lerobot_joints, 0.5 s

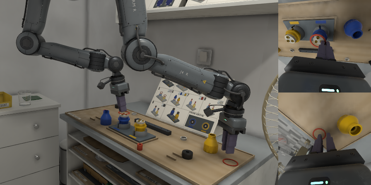R joints 5 1 30 73 9 -77 -7, 389 -444 53, 0 0 -100, 53 85 0, 16. L joints -16 8 -42 101 17 -71 11, 277 19 104, 17 -14 -98, 24 97 -10, 5. Torso joints 705. Base. Camera -390 -792 398, 67 71 -20, 73 -68 6
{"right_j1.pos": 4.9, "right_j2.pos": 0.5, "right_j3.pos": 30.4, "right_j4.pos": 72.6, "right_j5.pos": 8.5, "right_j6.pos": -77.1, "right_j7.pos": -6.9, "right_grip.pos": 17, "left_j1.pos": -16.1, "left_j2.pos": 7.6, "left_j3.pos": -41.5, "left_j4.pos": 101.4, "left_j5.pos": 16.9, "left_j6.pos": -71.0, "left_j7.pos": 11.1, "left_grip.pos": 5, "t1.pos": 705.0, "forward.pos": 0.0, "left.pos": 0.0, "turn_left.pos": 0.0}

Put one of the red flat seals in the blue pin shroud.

{"right_j1.pos": 7.2, "right_j2.pos": 1.3, "right_j3.pos": 31.2, "right_j4.pos": 64.6, "right_j5.pos": 7.7, "right_j6.pos": -71.1, "right_j7.pos": -6.7, "right_grip.pos": 17, "left_j1.pos": -15.5, "left_j2.pos": 8.5, "left_j3.pos": -43.1, "left_j4.pos": 100.9, "left_j5.pos": 18.4, "left_j6.pos": -69.6, "left_j7.pos": 11.6, "left_grip.pos": 22, "t1.pos": 705.1, "forward.pos": 0.0, "left.pos": 0.0, "turn_left.pos": 0.0}
